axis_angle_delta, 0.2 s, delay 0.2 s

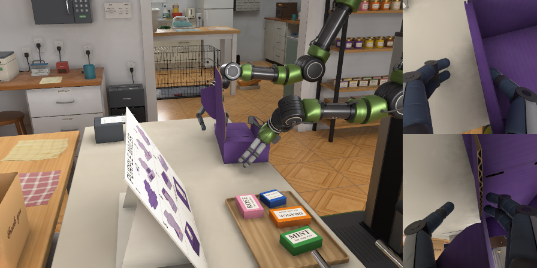R 680 -153 59, 12 47 -87, -94 33 4, 52, tips 0 -36 146, 12 35 146, -12 32 147. L 630 97 27, 62 -12 -78, -40 -90 -18, 63, tips 0 39 145, 12 -41 146, -12 -41 147. Base. Camera 1018 1158 545, -20 -91 -36, -98 22 -1

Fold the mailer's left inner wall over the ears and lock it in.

right position: -0.4 -0.1 -0.1; rotation: -0.57 0.77 0.29 0.2; gripper: 5.3; thumb: 0.0 0.0 -0.1; index: 0.0 0.0 0.0; middle: 0.0 0.3 0.0
left position: -0.4 0.1 -1.4; rotation: 0.69 0.58 -0.43 1.5; gripper: 8.3; thumb: 0.0 1.9 0.0; index: 0.0 0.0 0.0; middle: 0.0 0.0 0.0
base: 0.0 0.0 0.0
